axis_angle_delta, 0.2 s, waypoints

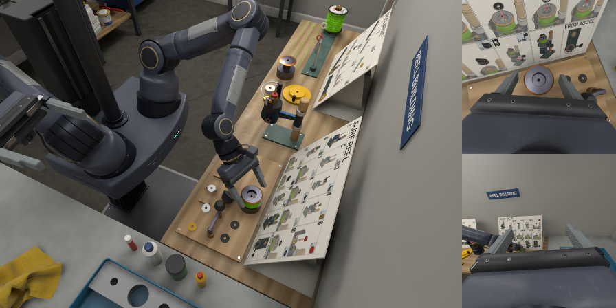R 215 -310 413, 99 13 -7, 13 -99 -2, 110. L 517 -74 69, 58 -21 -79, -35 -94 0, 84. Base. Camera 624 -494 802, -24 57 -79, 91 41 2

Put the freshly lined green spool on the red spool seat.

right position: 0.0 0.0 0.0
left position: 0.1 0.0 0.0; gripper: 5.7
base: 0.0 0.0 0.0
